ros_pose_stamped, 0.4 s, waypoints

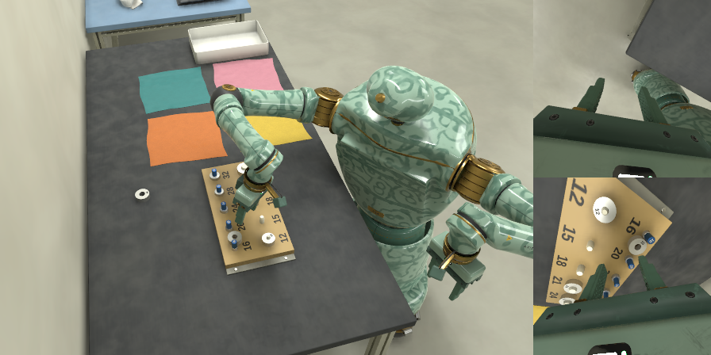R 562 -202 107, 13 -19 -97, 98 14 10, 54. L 460 300 153, -1 1 -100, -34 -94 -1, 57. Base. Camera 1147 353 1078, -53 -44 -72, -64 77 0
right_pose: {position: {x: 0.5620, y: -0.2019, z: 0.1068}, orientation: {x: 0.654, y: 0.748, z: -0.029, w: 0.111}}
right_gripper: {position: 0.0536}
left_pose: {position: {x: 0.4600, y: 0.2998, z: 0.1526}, orientation: {x: -0.985, y: 0.173, z: 0.006, w: 0.004}}
left_gripper: {position: 0.0574}
base: {forward: 0.0000, left: 0.0000, turn_left: 0.000}

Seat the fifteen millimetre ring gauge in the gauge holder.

right_pose: {position: {x: 0.5927, y: -0.2066, z: 0.1035}, orientation: {x: 0.807, y: 0.590, z: -0.006, w: 0.027}}
left_pose: {position: {x: 0.4598, y: 0.2997, z: 0.1527}, orientation: {x: -0.985, y: 0.173, z: 0.006, w: 0.004}}
base: {forward: 0.0001, left: 0.0001, turn_left: 0.000}
